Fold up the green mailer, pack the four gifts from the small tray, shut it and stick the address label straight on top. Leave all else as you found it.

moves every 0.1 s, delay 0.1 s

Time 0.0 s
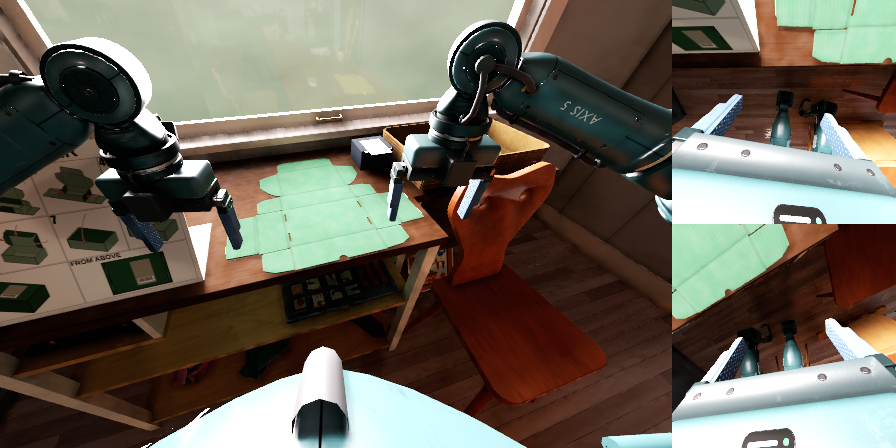C542 R538566325500600500600500505110e603537300 L446568312500600500600500505110e385544283

hold
R500498500 L500498500
R500493500e500493500 L500493500e500493500
R500486500e500485500 L500486500e500485500
R500479500e500480500 L500479500e500480500
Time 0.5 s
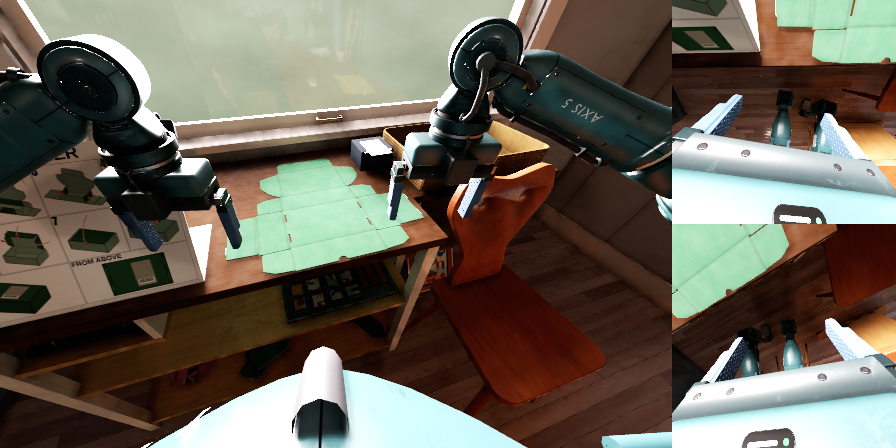C542 R538565325500600500600500505110e603538300 L446568312500600499600500505110e385545283

R500475500e499477501 L500474500e501477501
R500474500e499476501 L500473500e501476501
R500475500e500476500 L500475500e500476501
R500480500e500481500 L500481500e500481500
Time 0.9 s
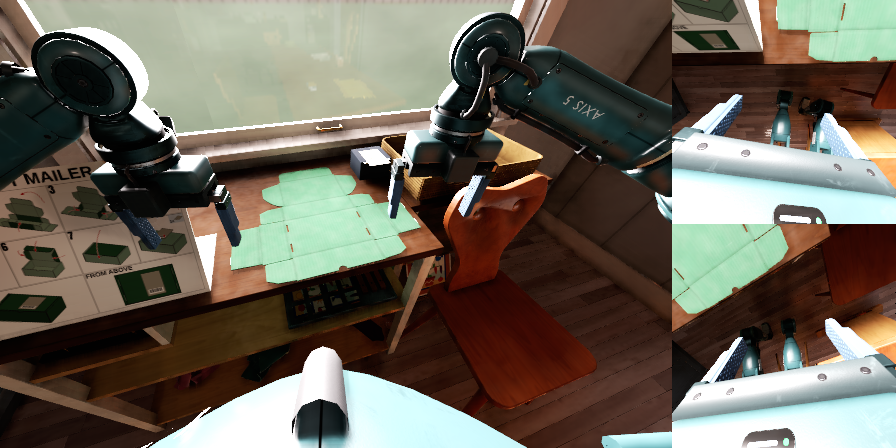C542 R538564325500600500600500505110e603538300 L446566312500600500600500505110e385545284

R500482500e500482500 L500483500e500482500
R500483500e500482500 L500483500e500482500
R500483500e500482500 L500483500e500482500
R500482500e500482500 L500482500e500482500
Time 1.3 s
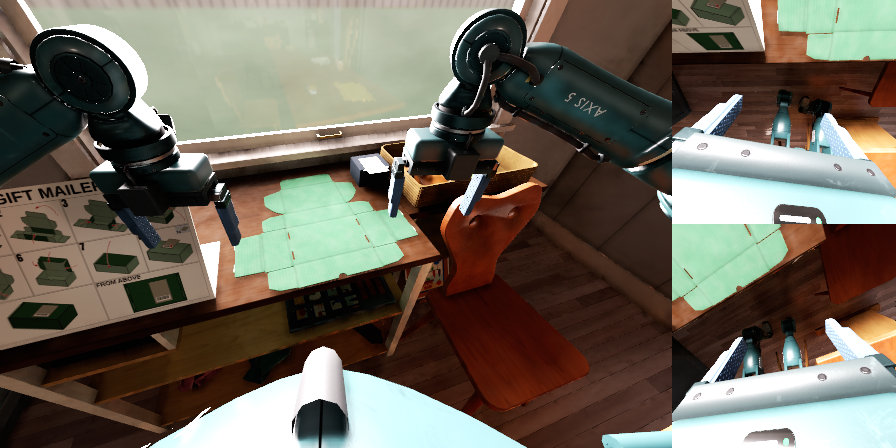C542 R538564325500600500600500505110e603537300 L446566312500600500600500505110e385544284

R500482500e500482500 L500482500e500482500
R500483500e500483500 L500483500e500483500
R500484500e500484500 L500484500e500484500
R500484500e500484500 L500484500e500484500
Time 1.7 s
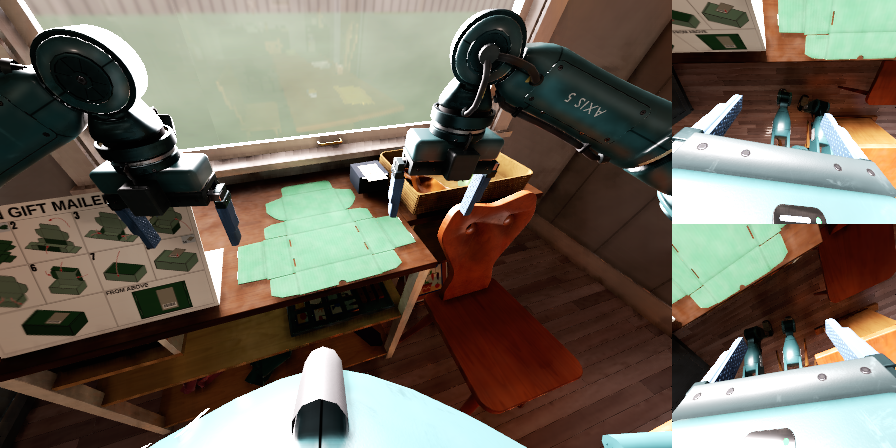C542 R538564325500600500600500505110e603537300 L447566312500600500600500505110e385544284

R500484500e500484500 L500484500e500484500
R500488500e501486500 L500488500e499486499
Re501491499 Le499491498
hold
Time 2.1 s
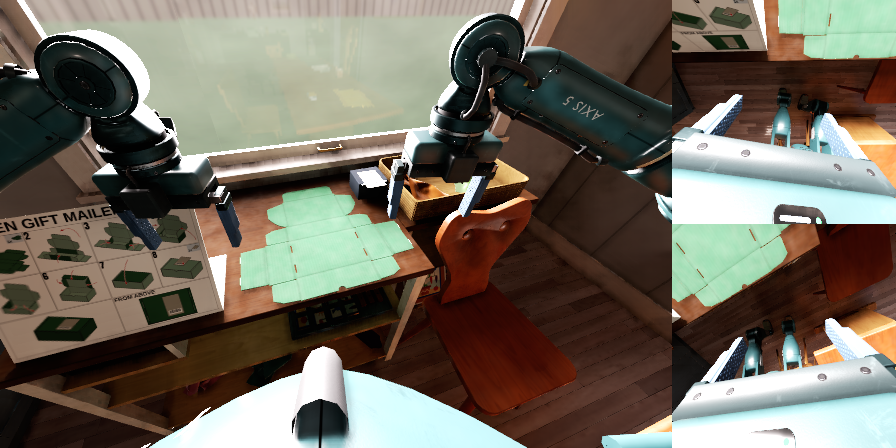C542 R538565325500600500600500505110e603538300 L446568312500600500600500505110e385545284

hold
hold
hold
hold
